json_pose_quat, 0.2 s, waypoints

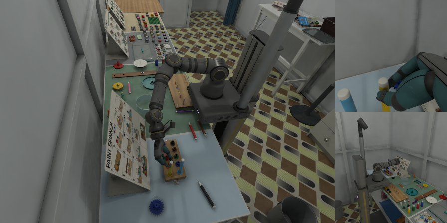R 411 421 136, -55 50 -66, 65 76 4, 1, tips 15 30 104, 14 49 105, 6 38 53. Base. Camera 525 754 858, -17 -65 -74, -98 20 5
{"arm": {"position": [0.411, 0.421, 0.136], "rotation": [0.378, -0.308, -0.859, -0.157], "gripper": 0.001, "thumb": [0.015, 0.030, 0.104], "index": [0.014, 0.049, 0.105], "middle": [0.006, 0.038, 0.053]}, "base": [0.000, 0.000, 0.000]}

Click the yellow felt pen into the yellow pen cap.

{"arm": {"position": [0.409, 0.420, 0.136], "rotation": [0.378, -0.309, -0.859, -0.153], "gripper": 0.000, "thumb": [0.015, 0.059, 0.089], "index": [0.019, 0.021, 0.090]}}
